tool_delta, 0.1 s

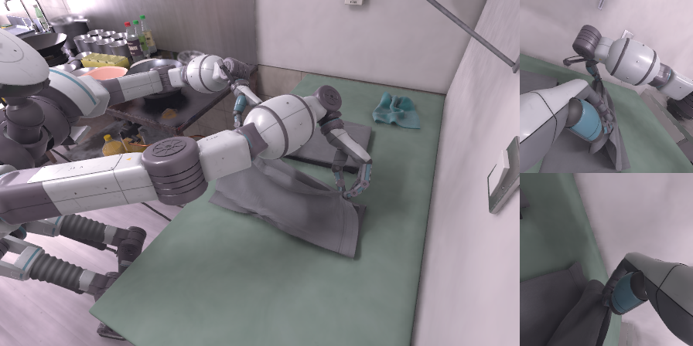R 206 589 550, -27 75 -61, 91 0 -40, 0, tips 20 54 151, 25 71 154, 5 67 152. L -85 519 758, -34 54 -77, -92 0 40, 0, tips 22 -53 150, 30 -71 154, 6 -66 152. Base. Camera 697, -4 68 73, 100 5 0

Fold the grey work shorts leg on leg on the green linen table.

R484500500500498500500t505527487i504478490m501494497 L528501509500502500500t503473487i499521490m500505498 B500500500
